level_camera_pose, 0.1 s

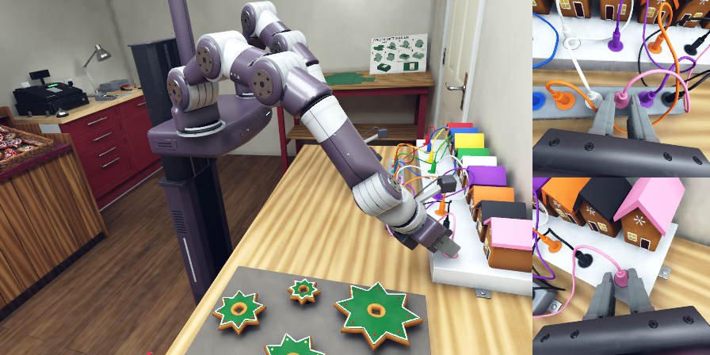R 310 443 535, 69 70 19, 26 0 -97, 22. L 290 452 793, 61 71 -34, -50 0 -87, 22. Base. Camera 1359, -5 43 90, 99 11 0
R578611384569570519526500403022 L573613448561571466450500413022 B500500500

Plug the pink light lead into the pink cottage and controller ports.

R572599383568570519526500403022 L569603451
